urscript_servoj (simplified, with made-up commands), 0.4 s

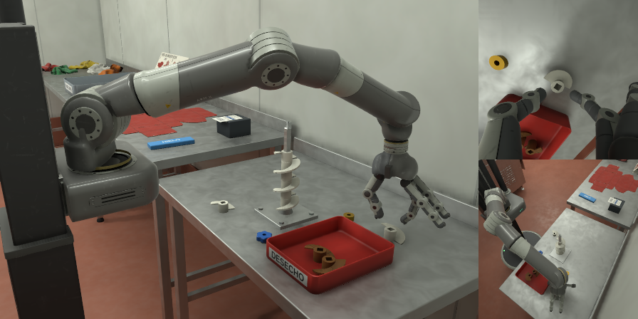R joints 35 68 35 59 -60 73 45, 746 -235 76, 2 -5 -100, 43 -90 5, 44, tips 0 -35 176, 30 124 157, 0 32 178, -30 125 157. Torso joints 741. Camera -142 -956 610, 47 82 -33, 86 -50 -1
servoj([0.6035, 1.1803, 0.6098, 1.0346, -1.0447, 1.2691, 0.7804])
rq_move(181)
set_thumb([0.000, -0.035, 0.176])
set_index([0.030, 0.124, 0.157])
set_middle([0.000, 0.032, 0.178])
set_ring([-0.030, 0.125, 0.157])
set_torso([0.741])

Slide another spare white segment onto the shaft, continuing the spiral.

servoj([0.6019, 1.1865, 0.6065, 1.0320, -1.0438, 1.2597, 0.7926])
set_index([0.030, 0.125, 0.157])
